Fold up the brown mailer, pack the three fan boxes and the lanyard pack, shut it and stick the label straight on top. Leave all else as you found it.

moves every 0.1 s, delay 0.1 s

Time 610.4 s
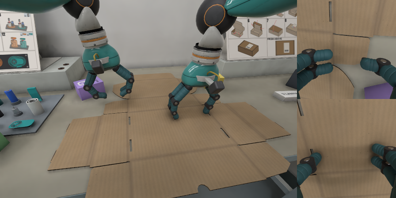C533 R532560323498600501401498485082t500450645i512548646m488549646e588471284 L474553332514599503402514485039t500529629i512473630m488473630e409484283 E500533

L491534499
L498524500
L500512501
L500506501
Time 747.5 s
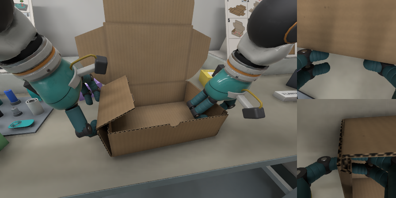C533 R539558316490595528403497476004t500491629i512512629m488512629e593449279 L470549307517590539523535409049t500533629i512467631m488468630e389481271 E500533

L517497501501525509500
L517500498501529506500t500500501i500503500
Rt500518488i500491495m500491495 L518501496500532505500i500504500
L520502495500534504500
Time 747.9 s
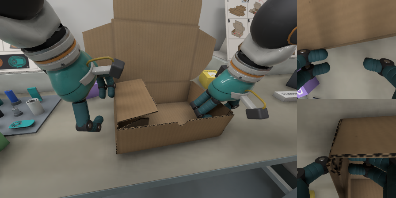C533 R541559316492596528403498477004t500487629i512508627m488508627e594449279 L474547309516592537488539409049t500533629i512466630m488468630e394477276 E500533

Ri500494497m500494496 L522502495500533504500i500501502e509490507
L521503495499523503500i500496504
Rm500493496 L516502498499511503500i500490507
Rt500517488i500490494 Li500496502
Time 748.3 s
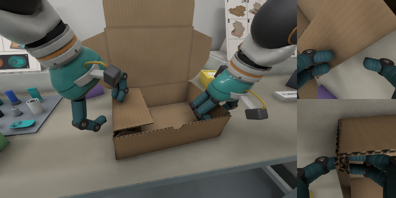C533 R539559315490595528403497475004t500488630i512509628m488510628e594450279 L480547307526592531454540421046t500533630i512472629m488468630e394473277 E500533

Rm500489494 L499501500i500498500
Ri500489494
Lt500499499m500501501
hold
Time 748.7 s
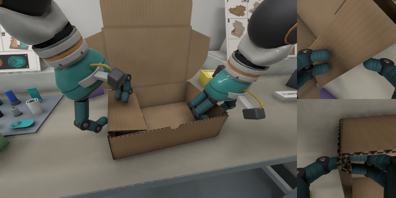C533 R539559315490595528403497476004t500489629i512510628m488510628e593450279 L480548307524592529451538422049t500534630i512468631m488467630e396473277 E500533

hold
hold
hold
L503501497500513501500
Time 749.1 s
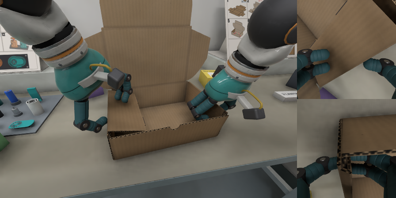C533 R539559315490595528403497476004t500489629i512510628m488510628e593450279 L480548307524592529451538422048t500533629i512468631m488468631e396473277 E500533

L507501493501526501500
L508500492501531501500
L508500493501531502500
L508502494500530505500
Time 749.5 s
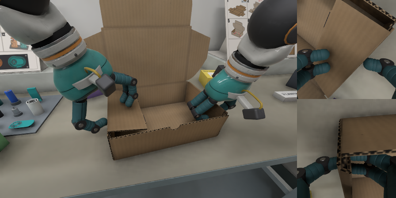C533 R539559315490595528403497476004t500489629i512510628m488510628e593450279 L482548304531593522429538440048t500533629i512468631m488468631e395471277 E500533

L508504494498527509500
L506506497495521515500
L504507501493513520500t500498500e541490521
L502505502495506514500e531492515
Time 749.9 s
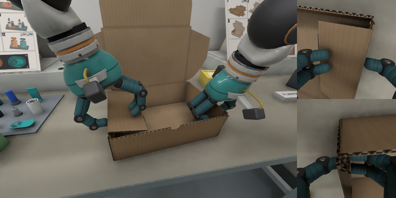C533 R539559316490595528403497475004t500489629i512510628m488510628e593450279 L485549302524597508407526472049t500534629i512468631m488468631e402468282 E500533

Rt500516489i500489493 L501502501498502506500t500498501e513497506
Lt500497501m500500499
Lt500497501
L501502501501499500500t500499502i500504500m500504500
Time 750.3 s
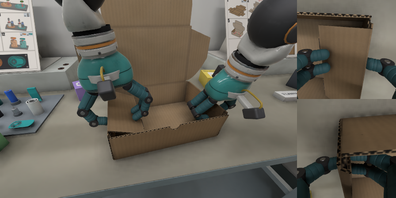C533 R539559316490595528403497476004t500489629i512510628m488510628e593449279 L485550302512599502403512477049t500534630i512468631m488468631e410466285 E500533

L499504501504499502500t500500501i500505500m500505500
L498507500506499504500i500500499
L497507500506499504500i500498500m500505500
L497505500505500503500m500505500
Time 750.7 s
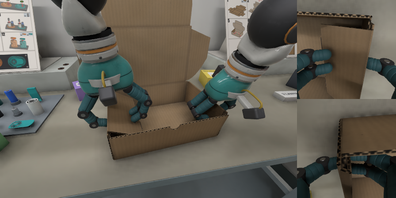C533 R539559316490595528403497476004t500489629i512510628m488510628e593449279 L484552302509599507403510477046t500534631i512471630m488472631e411466286 E500533

L498504500504500503500t500495499i500504500m500502500
L499504500504500503500i500505499
L499505499503500502500t500495498
L498505499503499501500i500503499m500502499
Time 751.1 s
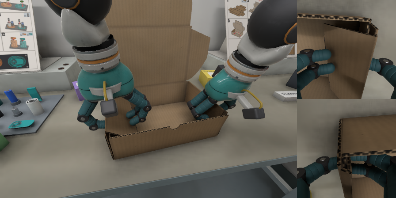C533 R539559316490595528403497476004t500489629i512510628m488510628e593449279 L483553302505599513403508477043t500533631i512470631m488475630e413466286 E500533

L499503500502499501500t500495498i500505499m500504499
L500501500501500501500m500504499
Lt500495499i500505499m500504499
Lt500495499i500505499m500504499
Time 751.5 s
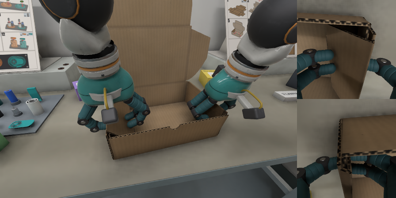C533 R539559316490595528403497476004t500489629i512510628m488510628e593449279 L483554302503599517403507477035t500529629i512475630m488478630e413466286 E500533

Lt500494499i500505499m500504499
L500501501t500494498i500505499m500504499
L500502501501500500500t500493498i500505499m500504499
Rt500516490i500488492 L499503500503500501500t500492498i500505499m500505499
